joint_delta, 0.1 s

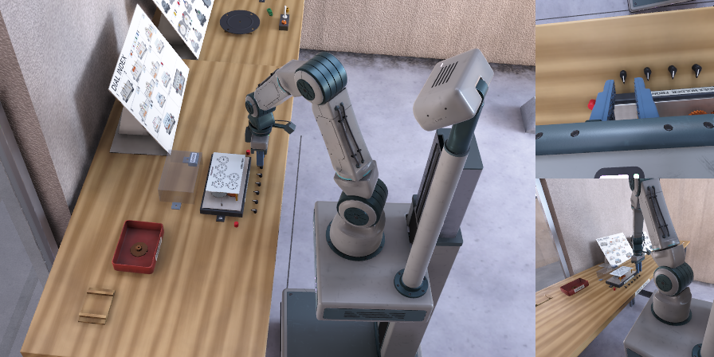R joints 20 18 -27 128 13 38 -52, 333 -262 48, -1 0 -100, 8 100 0, 23. Torso joints 486. Base. Camera 309 1080 1489, 0 -66 -75, -100 -2 2

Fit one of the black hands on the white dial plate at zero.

R507506504503506490488500 B500500500
